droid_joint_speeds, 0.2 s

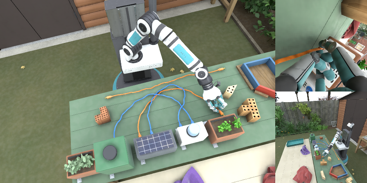R joints -40 23 95 -42 17 87, 658 430 31, 69 31 -65, 72 -32 61, 29, tips 0 30 95, 8 -7 149, 16 22 108, -9 6 148, 16 4 113. Torso joints 427. Base. Camera 986 -10 1028, -48 -1 -88, 16 98 -10

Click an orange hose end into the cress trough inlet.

[-0.19, -0.14, -0.17, -0.30, 0.80, 0.77, 0.84, 0.000, 0.000, 0.000, 0.000, 0.000, 0.000, 0.000, 0.000, 0.000, 0.003, 0.005, -0.001, 0.000, 0.000, 0.000, 0.000, 0.000, 0.000, 0.00]
